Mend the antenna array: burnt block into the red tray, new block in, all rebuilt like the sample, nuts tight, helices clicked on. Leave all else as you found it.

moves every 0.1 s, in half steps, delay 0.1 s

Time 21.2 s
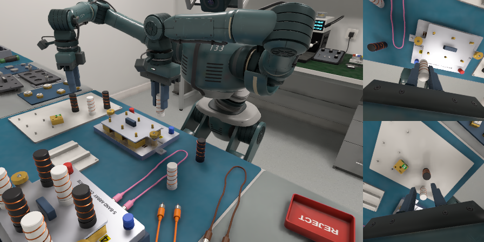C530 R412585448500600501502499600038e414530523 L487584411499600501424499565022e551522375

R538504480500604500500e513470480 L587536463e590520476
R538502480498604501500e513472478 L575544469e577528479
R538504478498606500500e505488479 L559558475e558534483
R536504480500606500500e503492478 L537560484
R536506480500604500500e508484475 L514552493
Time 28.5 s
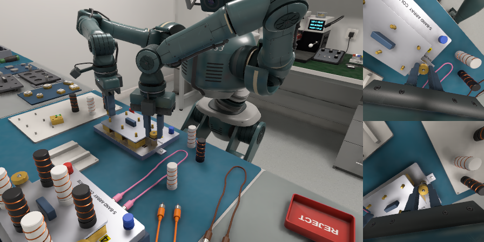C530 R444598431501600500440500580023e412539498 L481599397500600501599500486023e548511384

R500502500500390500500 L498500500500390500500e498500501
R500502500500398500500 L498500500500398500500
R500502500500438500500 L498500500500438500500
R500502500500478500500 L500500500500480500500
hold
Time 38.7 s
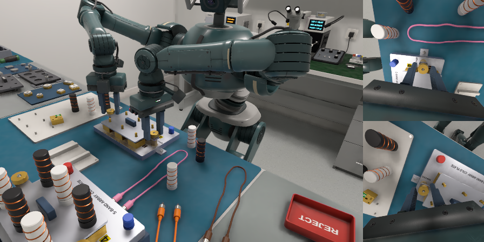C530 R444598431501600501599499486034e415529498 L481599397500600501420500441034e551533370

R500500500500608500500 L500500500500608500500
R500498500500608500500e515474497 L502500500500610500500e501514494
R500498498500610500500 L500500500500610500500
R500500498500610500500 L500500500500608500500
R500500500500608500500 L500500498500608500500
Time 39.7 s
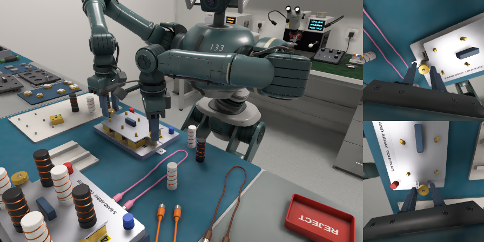C530 R444598431501600501441501420034e423517497 L481599397500600501486499599034e551542367

hold
hold
R500500500500498500466 L500502500500500500466
hold
L500500500
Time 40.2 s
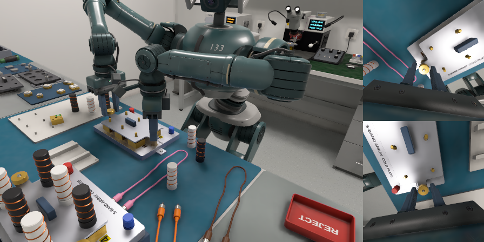C530 R444598431501600501433501426030e423516497 L481599397500600501495499600031e551543367

hold
R500500498500492500500 L500500498500492500500
R500500498500454500500 L500500498500454500500e499488504
R500500500500414500500 L500500498500412500500
R500500500500394500500 L500500498500394500500
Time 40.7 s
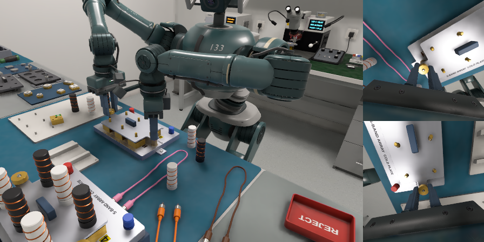C530 R444598431501600501445501416023e422517497 L481599397500600501481499598023e551542367

R500500500500390500500e485522503 L500500500500390500500
R502500500500392500500 L500500500500390500500
R502500500500392500500 L500500500500390500500e498478508
R502500500500390500500 L500500500500390500500
R502500500500390500500 L498500500500392500500
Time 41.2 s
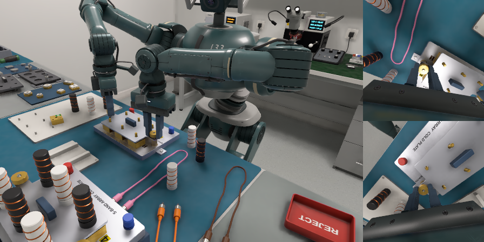C530 R444598431501600500543500410023e418524498 L481599397500600501406499533023e551537368

R501500502500392500500e492516500 L498500500500392500500
R501500502500392500500 L498500500500390500500
R501500502500390500500 L498500500502390500500e500478508
R501500502502390500500 L498500500502392500500
R501500502502390500500 L498500500500392500500
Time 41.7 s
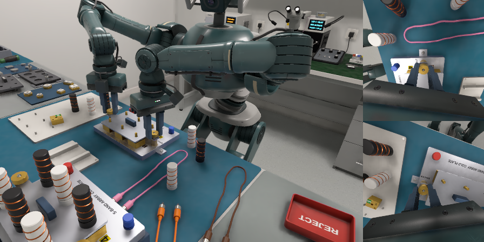C530 R444598431501600500600499492023e415530499 L481599397500600501424500435023e551532370

R500500502500392500500e493516503 L498500500500390500500
R500500502500392500500 L498500500500390500500e497474514
R500500502500390500500 L498500500500392500500
R500500502500390500500 L498500500500392500500
R500502502500392500500e496512499 L498500500500390500500
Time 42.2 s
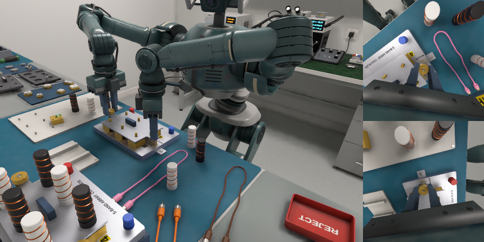C530 R444598431501600500557499582023e413535499 L481599397500600501517501401023e551526373

R500502502500392500500 L498500500500390500500
R500502502500390500500 L498500500500392500500e495472519
R500502500500390500500 L498500500500392500500
R500502500500392500500e496512499 L498500500500390500500
R500502500500392500500 L498500500500390500500
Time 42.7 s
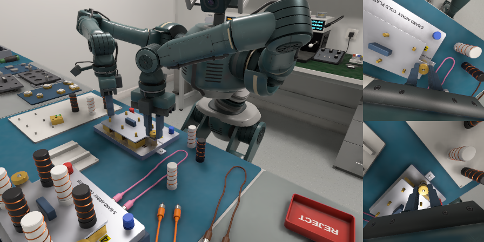C530 R444598431501600501457500590023e412539498 L481599397500600500594500465023e550519377

R500502500500390500500 L498500500500392500500
R500502500500390500500e498510500 L500500500500392500500e493468529
R500502500500398500500 L500500500502398500500
R500502500500438500500 L500500500502436500500
R500502500500478500500 L500500500500478500500
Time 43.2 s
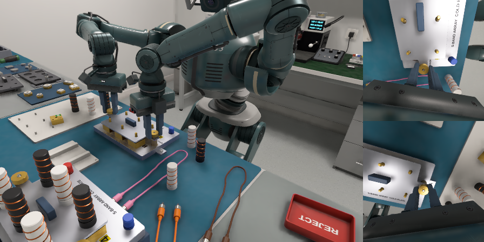C530 R444598431500600501401500511023e411542498 L481599397500600501578500562023e549511384

hold
hold
R500502500500502500511 L500500500500500500511
hold
hold
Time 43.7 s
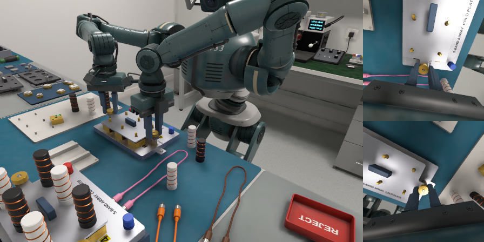C530 R444598431500600501400500502024e411543498 L481599397500600501572500570024e548510385

hold
R500500500500508500500 L500500500500508500500
R500500500500546500500 L500500500500548500500
R500500500500586500500e501488504 L500500500500588500500
R500498500500604500500 L498500500500606500500
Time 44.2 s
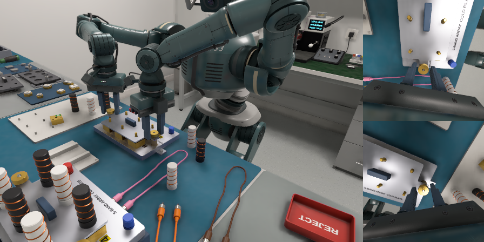C530 R444598431500600501401500517034e411543498 L481599397500600501582500557034e549512383

R500498500500608500500 L498500500500608500500
R500500500500610500500e504486501 L500500500500608500500
R500500500500610500500 L500500498500608502500
R500500500500608500500 L500500500500608502500
R500500502500608500500e505482503 L500500500500610500500e501522486
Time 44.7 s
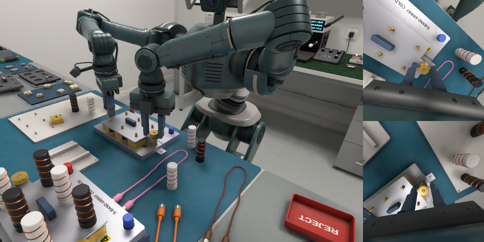C530 R444598431501600501464500593034e412539498 L481599397500600501592501460034e550520376

R500500502500610500500 L500500500500610500500
R502500500500610500500 L500500500500608500500
R500500500500608500500e506484499 L500502500500608500500
R500500500500608500500 L498500500500608500500
R500498500500610500500 L500500500500608502500e502518492
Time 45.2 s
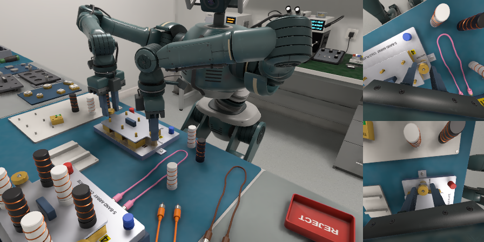C530 R444598431501600501562499578034e413535499 L481599397500600501511501401034e551527372

R500500500500608500500 L500500500500608500500
R500500500500608500500e509478498 L500500500500610500500
R502500500500608500500 L500500500500610500500
R502498499500608502500 L500500500500608500500
R500500498500610500500 L500500500500608500500
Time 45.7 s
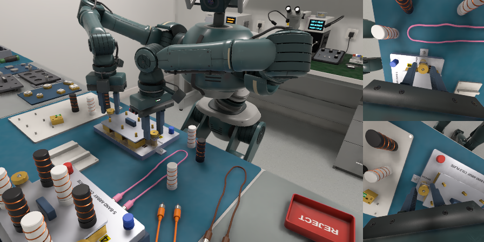C530 R444598431501600500599499486034e415530499 L481599397500600501419500441034e551533370

R500500500500610500500e513478499 L500500500500608500500e501514494
R500500500500608500500 L502500500500608500500
R500498498500608500500 L500500500500610500500
R499500498500610500500e515474497 L500502498500610500500e499514496
R498500500500610500500 L500500498500608500500
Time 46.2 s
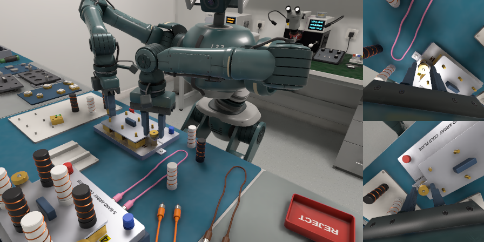C530 R444598431501600501537500407034e418524498 L481599397500600501408500540034e551538368

R500498500500608500500 L500500500500608500500
R500500500500608500500 L500500500500610500500
R499500498500600500500 L500500500500602500500e499510498
R500500500500562500500 L500500500498562500500
R500500500500522500500 L500500500500520500500
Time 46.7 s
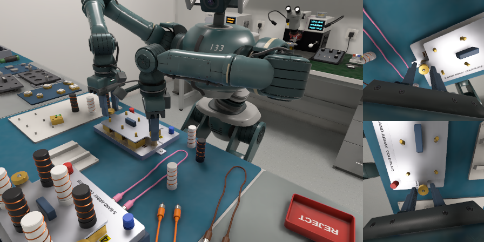C530 R444598431501600501440501420034e422518497 L481599397500600501486499599034e551542367

L500500500500504500500
R500500500 L500500500
R500500500500498500466 L500500502500500500466
hold
hold
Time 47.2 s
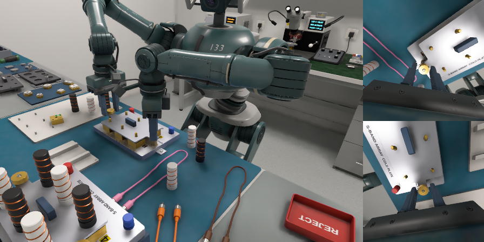C530 R444598431501600501433501426034e423517497 L481599397500600501496499600029e551542367

hold
hold
hold
R498500500500494500500 L500500498500492500500
R500500500500454500500 L500500498500452500500
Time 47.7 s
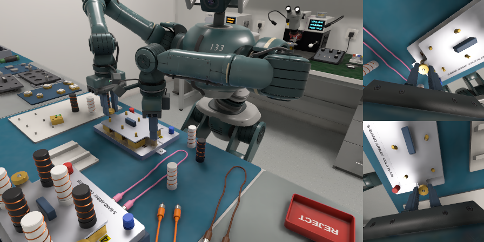C530 R444598431501600501434501425023e423517497 L481599397500600501495499600023e551542367

R500500500500412500500e489516504 L500500498500412500500
R500500500500394500500 L500500500500394500500
R500500500500392500500 L500500500500390500500e503480505
R500500500500392500500 L500500500500392500500
R500500500500392500500 L500500500500392500500
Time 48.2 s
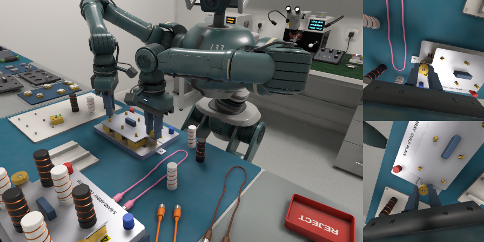C530 R444598431501600501513501401023e419522498 L481599397500600501421500561023e551539367

R500500500500390500500 L500500500500390500500
R500500500500390500500e491518502 L498500500500390500500e501480504
R500500500500392500500 L498500501500392500500
R500500500500392500500 L498500501500392500500
R500500500500390500500 L498500501500390500500e500478508
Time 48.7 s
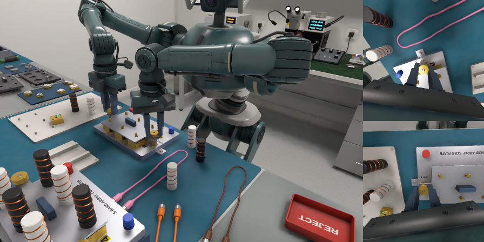C530 R444598431500600501592500462023e416528498 L481599397500600501407500462023e551535369

R500500500500390500500 L498500501500390500500
R500500500500392500500e494514499 L498500501500392500500
R500502500500392500500 L496500501500392500500
R500502500500390500500 L496500499500392500500
R500502500500390500500e496514499 L496500499500392500500e499474514
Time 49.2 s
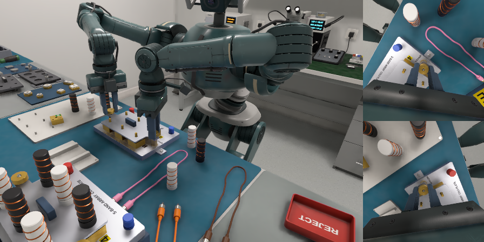C530 R444598431500600500580499561023e414533499 L481599397500600501486501401023e551529371

R500502500500392500500 L496500499500390502500
R500502500500392500500 L496500499500390502500
R500502500500390500500 L496500499500390500500
R500502500500390500500e496510499 L496500499500392500500e496472518
R500502500500390500500 L498500500500392500500
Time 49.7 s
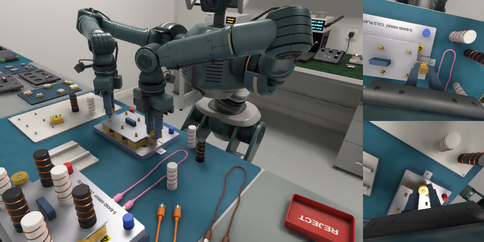C530 R443598431501600500487500599023e412538498 L481598397500600501579500438023e551523375

R502502500500392500500 L498500500500390500500
R502502500500392500500 L498502500500390500500
R502502500500390500500e499510498 L498502500500392500500
R502502500500390500500 L498502500500392500500e491466529
R502502500500400500500 L500502500500398500500
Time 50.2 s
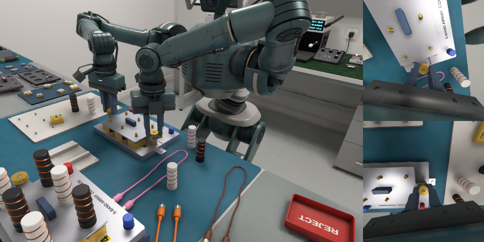C530 R443598431500600500408500539023e411541498 L481598397500600501593500537023e550515380

R502502500500438500500 L500502500500438500500
R502502500500478500500 L500502500500478498500
hold
hold
R502502500500500500511 L500502500500502500511
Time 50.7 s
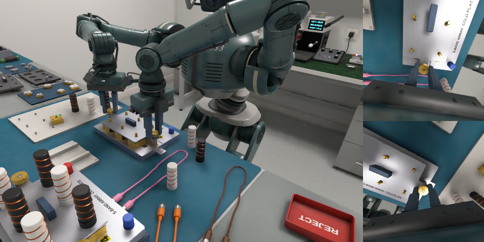C530 R444598430500600500400500501023e411543498 L481598397500600501572500570023e548511384

hold
hold
hold
R498500500500508500500 L500498500500508500500
R498500500500548500500 L500500500500546500500
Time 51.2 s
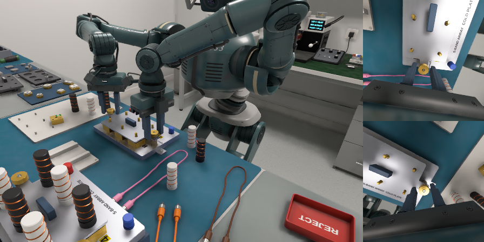C530 R444598431500600500400500502034e411543498 L481599397500600501573500569034e548511384

R500500500500588500500 L498500500500588500500
R500500500500606500500e503484503 L498500500500606500500
R500500500500608500500 L500500500500608500500
R500498502500608500500 L500500498500608500500
R500500502500610500500e503484503 L500500498500608500500
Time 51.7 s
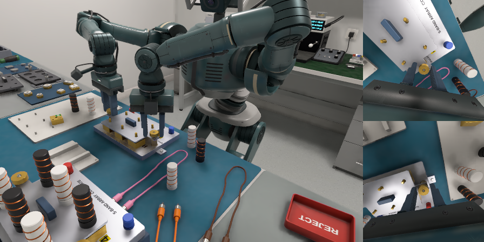C530 R444598431500600501436500577034e412540498 L481599397500600501599500490034e550517378

R500500500500610500500 L500500500500608502500
R500500500500608500500 L500500502500610502500
R500500500500608500500e505486503 L500500500500610500500e503522488
R500500502500608500500 L500500500500608500500
R500498502500608500500 L500500500500608500500
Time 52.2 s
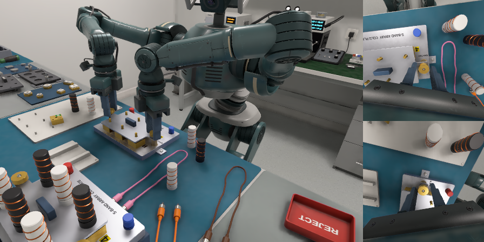C530 R444598431500600501535499594034e413536498 L481599397500600501541501409034e551525373

R500500500500610500500e506482501 L500500500500608500500
R500500500500610500500 L500500500500608500500
R502500500500608502500 L500500500500610500500e500516492
R502500499500608502500 L500502500500610500500
R500500500500608500500e508480500 L500500500500608502500
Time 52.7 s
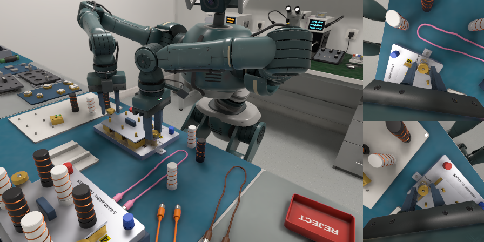C530 R444598431500600501599500517034e414532499 L481598397500600501441501419034e551531370

R500500498498608500500 L500500500500608500500
R500500500500610500500 L500500500500608500500
R500500500500610500500e511478498 L500500500500608500500e499514496
R500498498500608500500 L500500500500610500500
R500498498500608500500 L502500500500608500500
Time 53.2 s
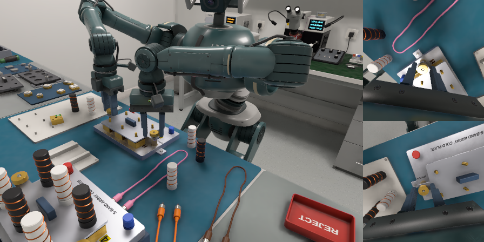C530 R444598431500600501564500423034e417527498 L481598397500600501400500510034e551536368

R498500500500608500500e515476499 L500500498500608500500
R500500500500608500500 L500502500500610500500e499512498
R500500500500610500500 L500500500498608500500
R498500500500610500500 L500500500498608500500
R499500498500600500500 L500500500500602500500
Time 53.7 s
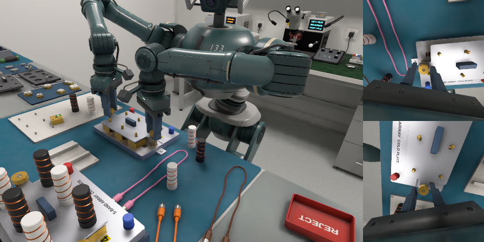C530 R444598431501600501465501406034e421520498 L481598397500600500458500591034e551541367

R500500498500562500500 L500500498500562500500
R500498500 L500500500500522500500
hold
R500500500500500500500
hold
R500500500500500500466 L500500500500498500466
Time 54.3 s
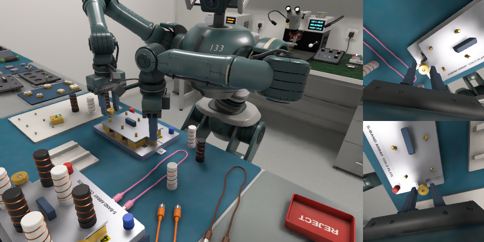C530 R444598430501600501433501426034e423517497 L481598397500600501496499600034e551543367

hold
hold
hold
R500500500500492500500 L500500498500492500500
R500500500500454500500 L500500498500454500500e501488502
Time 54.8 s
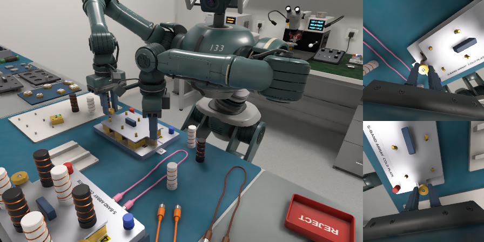C530 R444598431501600501434501425023e423517497 L481598397500600501494499600023e550543367

R500500500500412500500 L500500498500414500500
R500502500500394500500e485520503 L500500500500394500500
R500502500500392500500 L500500500500390500500
R500502500500392500500 L500500500500392500500e501482504
R500502500500392500500 L500500500500392500500
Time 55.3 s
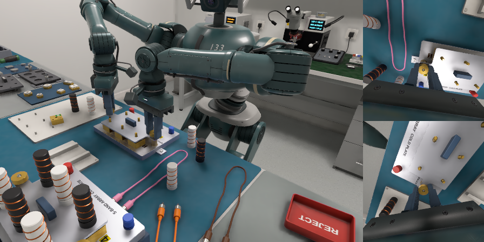C530 R444598431501600501513501401023e419522498 L481598397500600500421500561023e551540367

R500502500500390500500 L500500502500390500500
R500502500500390500500 L500500502502390500500e501482506
R500502500500392500500 L498500501502392500500
R502502500500392500500e494516501 L498500501500392500500
R502502500500390500500 L498500501500390500500
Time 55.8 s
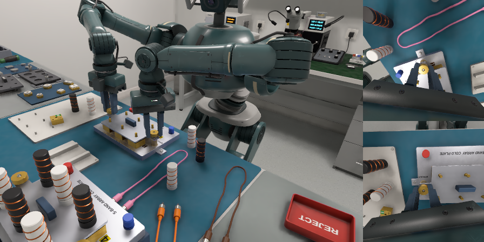C530 R444597431501600500592500461023e416529499 L481598397500600501407500462023e551535369

R502502500500390500500 L498500501500390502500e500478508
R502502500500390500500 L496500501500392502500
R502502500500390500500 L496500501500392500500
R500502500500392500500e496514499 L496500501500392502500e499476512
R500502500500392500500 L496500501500392502500
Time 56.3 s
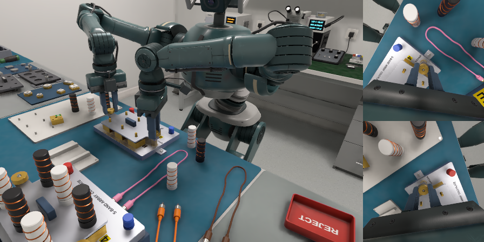C530 R444597431501600500579499561023e413534499 L481598397501600501486501401023e551530371

R500502500500390500500 L496500499500390500500
R502502500500390500500e496510499 L496500499500390500500
R502502500500392500500 L496500499500392502500
R500502500500392500500 L496500499500392500500e496470518
R500502500500390500500 L498500500500390500500
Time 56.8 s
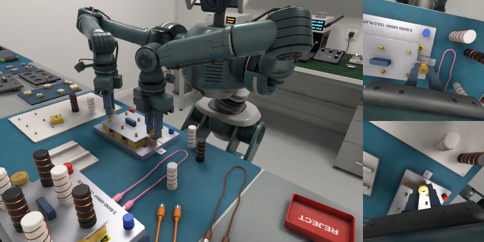C530 R444597431500600500488500599023e412537498 L481598397500600501578501438023e551523374

R500502500500390500500 L498500500498390500500
R500502500502392500500 L498500500500392500500
R500502500502400500500e499508498 L498500500500400500500
R500500500500436500500 L500498500500438500500
R502496500 L500494500500478500500
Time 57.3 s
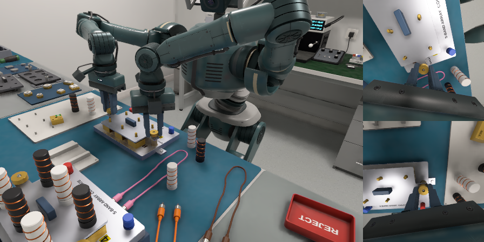C530 R443597431500600501411500546023e411541498 L481598397500600501595500530023e550516380

hold
hold
hold
R500490500 L500490500
R500480500 L500480500
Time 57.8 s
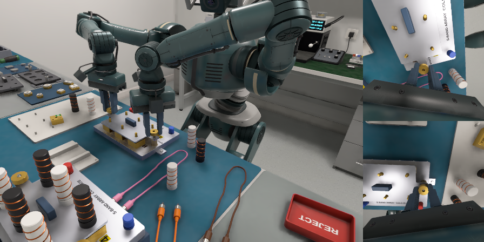C530 R444597431500600501409500542023e411541498 L481597397500600501594500534023e550515380

R500470500 L500472500
R497464503 L503470497
R486460517500504500500 L518482484500494500500
R469462536500508500500 L535500465500486500500
R449480558500512500500 L552516446500480500500e553502484
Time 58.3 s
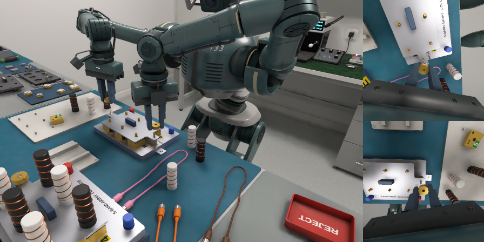C530 R441587433500600500410500544023e412538500 L483591394500600501593500537023e553513380

R435500575502514500500 L565522433500478500500e568518473
R429510582502514500500 L571526426500476500500e580548459
R432516580500514500500 L571532426500474498500e580560459
R435534575500514500500 L557546440499476498500e562562465
R443552569502514500500 L541558458498478500500e537552476
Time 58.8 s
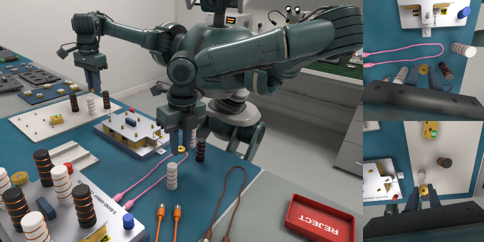C530 R424589454500600500417501556023e410543524 L501599375500600501582500557023e573522372

R457570551502512500500 L522558476e519542482
R472578532502512500500 L508544492500496500500e501536486
R486564517502510500500 L500524500e498522491
R497542505500506500500
R500520500
